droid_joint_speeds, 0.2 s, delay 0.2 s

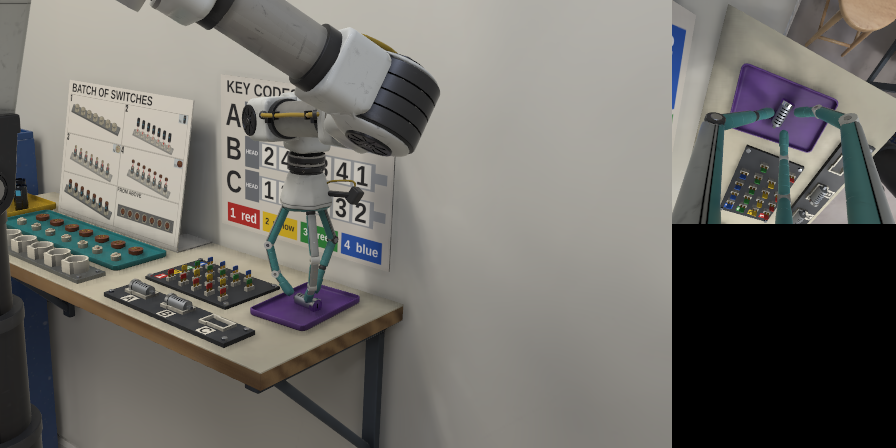R joints 53 35 -83 101 57 -81 -105, 518 -118 34, 0 0 -100, -99 15 0, 36, tips 0 -24 199, 21 12 199, -21 12 200. Torso joints 526. Camera -488 -880 524, 79 55 -28, 58 -81 3

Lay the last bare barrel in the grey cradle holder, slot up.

[-0.02, -0.02, -0.01, -0.04, -0.02, 0.03, -0.01, 0.79, 0.000, 0.000, 0.000, 0.000, 0.000, 0.000, 0.000, 0.000, 0.000, 0.000]
